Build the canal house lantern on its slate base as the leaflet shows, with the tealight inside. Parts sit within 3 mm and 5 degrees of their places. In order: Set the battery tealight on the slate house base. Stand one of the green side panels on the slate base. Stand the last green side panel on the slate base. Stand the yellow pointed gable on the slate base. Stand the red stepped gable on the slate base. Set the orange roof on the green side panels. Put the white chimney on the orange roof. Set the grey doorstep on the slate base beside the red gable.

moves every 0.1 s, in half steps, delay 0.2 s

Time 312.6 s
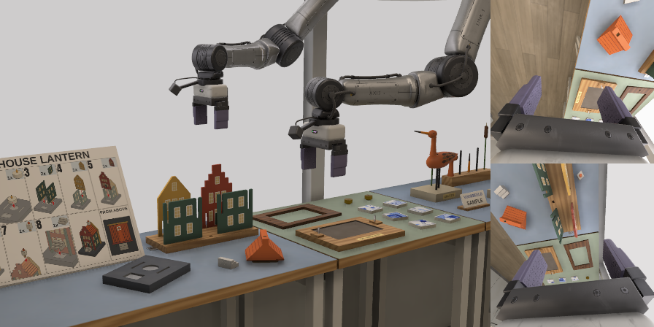C511 R478571736500600500443500582094e528519800 L547587663500600500442500582094e625534687

hold
Le505498483
Le511494458
Le513488440
Le511482435
L500500500e507478436
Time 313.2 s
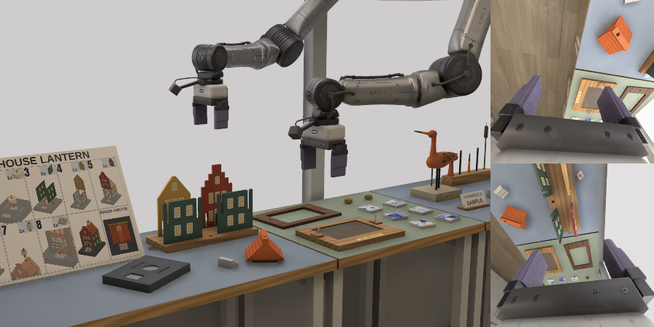C511 R478571736500600500443500582094e528519800 L547587663500600500442500582094e626533683

Le504476439
Le500474441
Le496470442
Le493466445
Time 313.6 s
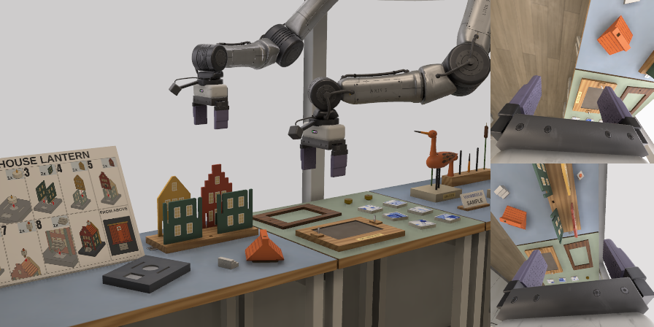C511 R478571736500600500443500582094e528519800 L547587663500600500442500582094e628529669

Le490464448
Le487462452
Le483460453
Le480458456
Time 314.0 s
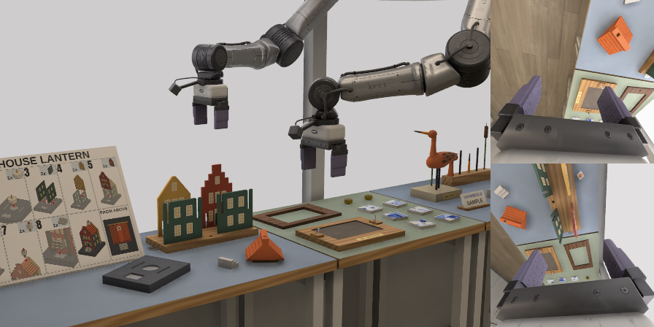C511 R478571736500600500443500582094e528519800 L547587663500600500442500582094e626522658

Le478456461
Le475454466
Le472454469
Le471454472
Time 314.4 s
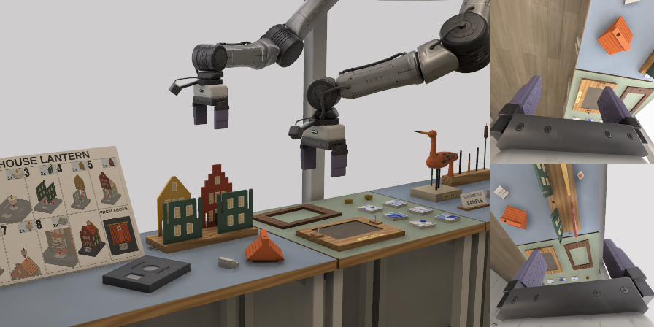C511 R478571736500600500443500582094e528519800 L547587663500600500442500582094e622512648

Le468452475
Le467452480
Le465452485
Le463452490
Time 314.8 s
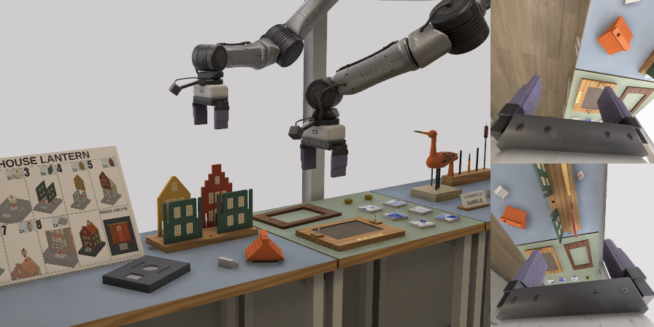C511 R478571736500600500443500582094e528519800 L547587663500600500442500582094e616502642

Le459450493
L500500500e467460497
Le483480500
hold
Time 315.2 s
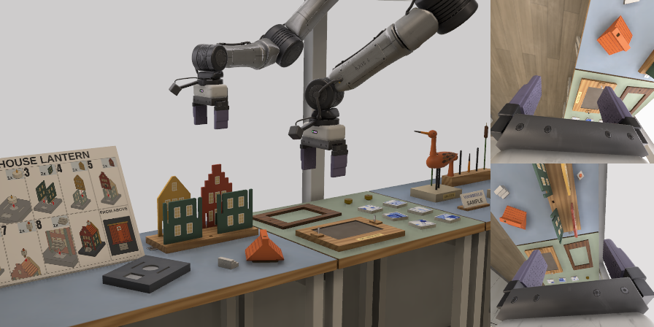C511 R478571736500600500443500582094e528519800 L547587663500600500442500582094e608492639

hold
R501502497 L501498497500498500500
R512514487494504502500 L508492487499494503500
R527528475487510507500 L515484471497486503489
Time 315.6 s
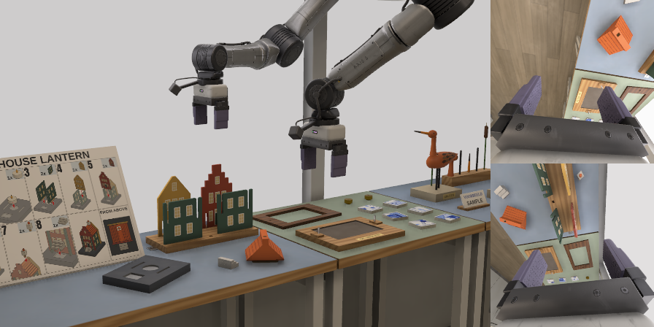C511 R478571736500600500443500582094e528519800 L547587663500600500442500582094e605489639

R545542465482516510500 L525476455495478504500
R555550457479522512500 L529472445494472506480
R565552456475524513500 L535468437494468506500
R571548460474526516500 L538466434494466506477e551468459
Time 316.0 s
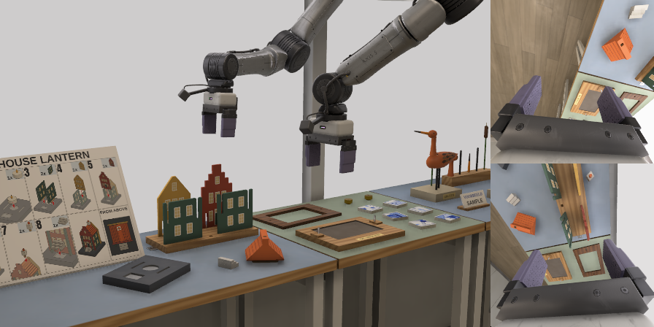C511 R484577730494599490450505587094e534523800 L551583656497600497432500574093e610487635

R574540470476528515500 L539464435492464507500e550466461
R579534476477528512500 L538466434491464505487
R585524487477528512500 L538466434491466505500
R590514496479530512500 L538466434491466505494
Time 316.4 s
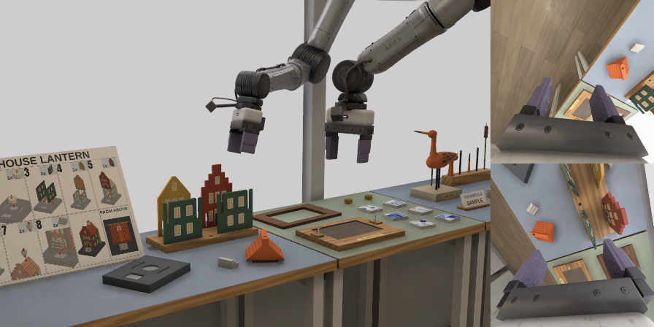C511 R500587722480595475467518593094e550532802 L559576642493599490416500553061e621480626

R596500508482532510500 L538464434489466504500
R598486519485532512500 L538464434488466502500e539470480
R594470531491530510500 L538464434490466501500
R591456540496528508500 L539464431490464501500
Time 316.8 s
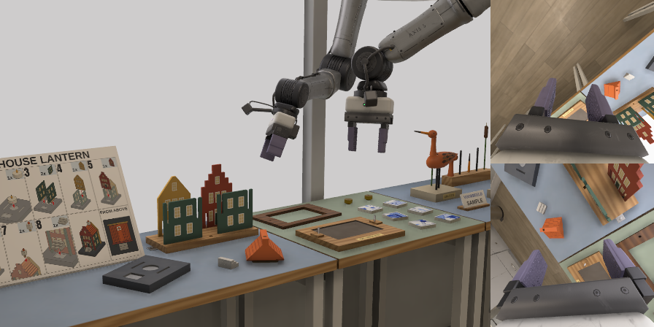C511 R520589722465588467487530595094e572539808 L567568627494598481405500530051e633475620

R584446545502528506500 L539464431490464501500
R577438549506526504500e589490524 L538464434490466501500
R567432553509524501500 L538464434489466500500
R564426554513522500500 L536464434489466500500
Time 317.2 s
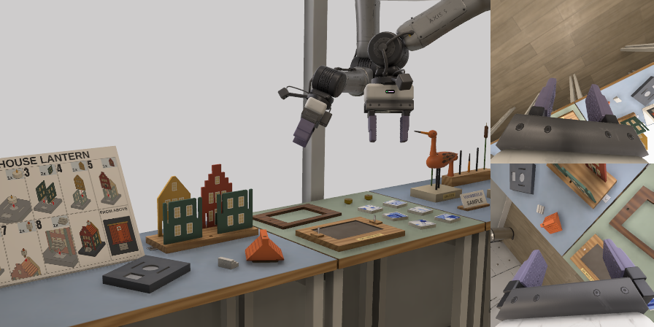C511 R539579731454585474506532595094e596540815 L576560612499596473400500504051e642470616

R559422553516520498500 L537466438489468498500e525478493
R555420553518520498500 L535470443490470497500e517476494
R548420551521518499500 L525476457493478498500e516486497
R541424545522516496500 L517484471496486499500e512492498
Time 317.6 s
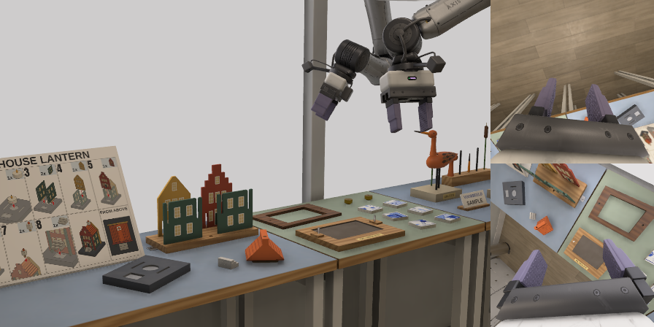C511 R553562743451587490522523595094e613537818 L584552599508594466402500479051e649465614

R530438536518512496500e541490473 L510492486497492499500e504496499
R519458525514508497500e544486469
R510480511e531490479 L500500500
R503494503
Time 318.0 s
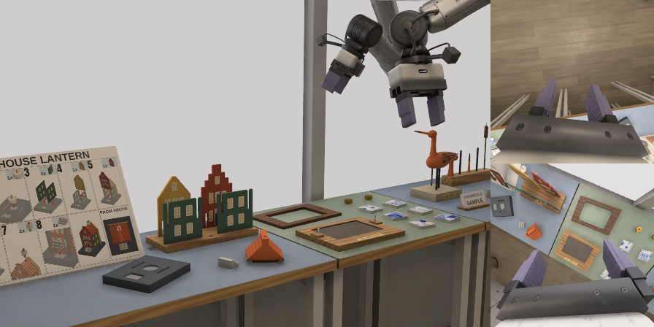C511 R561547752453588507533511594094e623534815 L588549593512593464405500469051e652463614

R500500500
hold
hold
hold
B500500498
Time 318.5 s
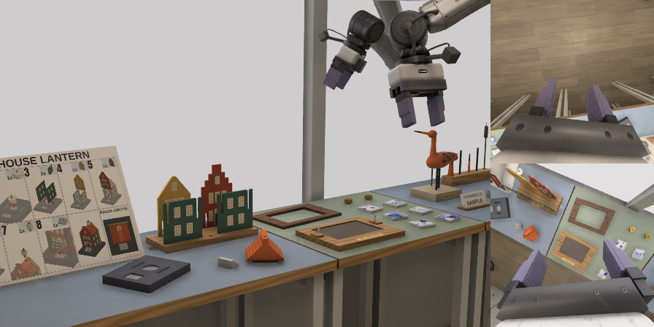C511 R562545753453588509534508594094e627533812 L588549593512593464405500469051e651463614

B501500493
B503500485
B505500476
B506500467
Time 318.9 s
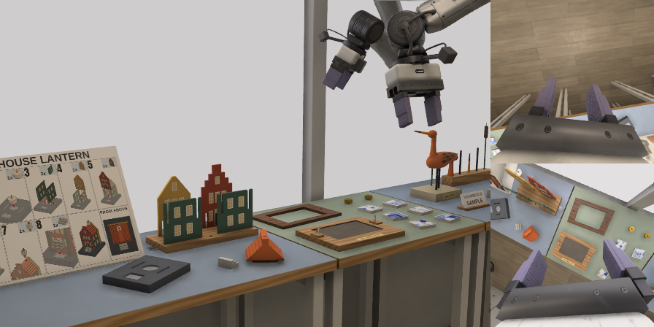C511 R561545754453588510535508593094e627533812 L585549594511593464404500471051e650463614

B508500459
B509501453
B511502446
B512502440
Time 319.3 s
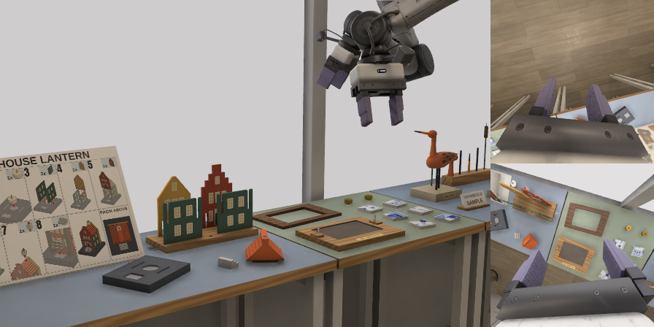C511 R559545760454588515545508589094e630533811 L565550598507593463402500481051e634463611

B513502434
B515503430
B516505426
B516506423
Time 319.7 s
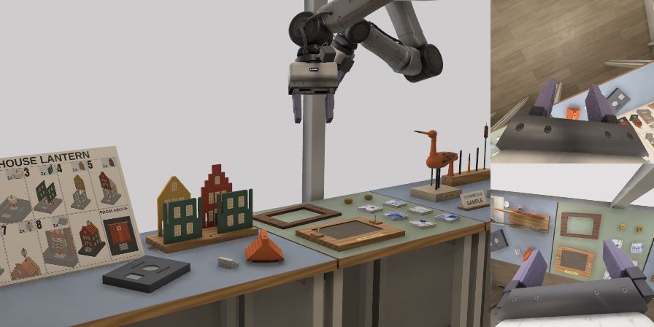C511 R556545770458588523561508579094e635533807 L532549609500593463400500500051e603463609

B516507420
B516508419
B516509418
L500500500 B515510418
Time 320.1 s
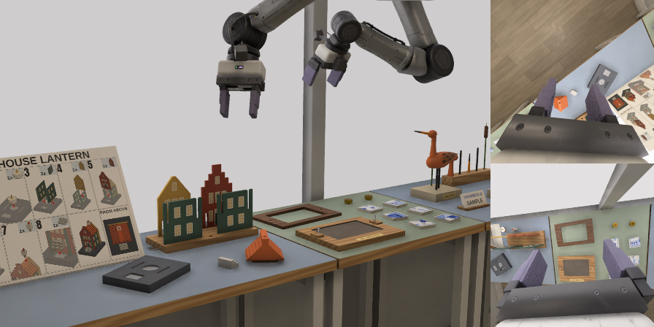C511 R555545781465588532578508563094e641533798 L494550631491593464403500523051e564463614

B514511419
B513511420
B512511423
B511511427
